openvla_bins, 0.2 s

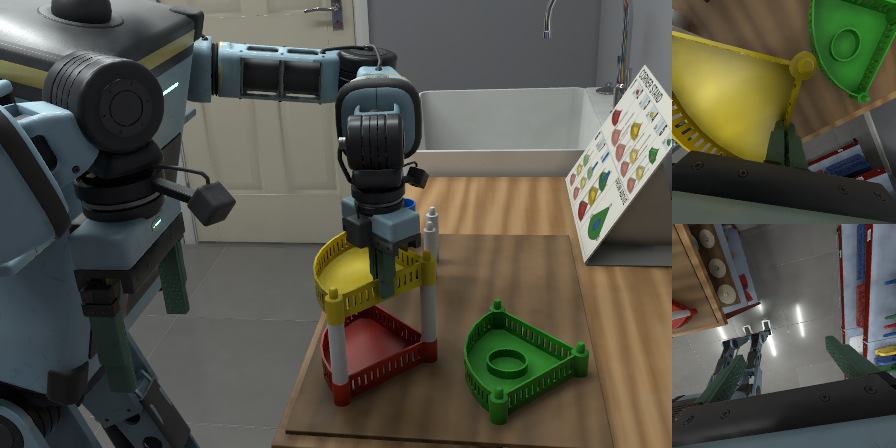R -159 97 668, 8 91 41, -18 42 -89, 110. L 65 86 1059, 7 91 41, 57 30 -77, 3. Base. Camera 676, -7 -91 -41

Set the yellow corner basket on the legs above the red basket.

128 128 128 128 128 128 255 128 127 127 128 128 128 0 128 128 128
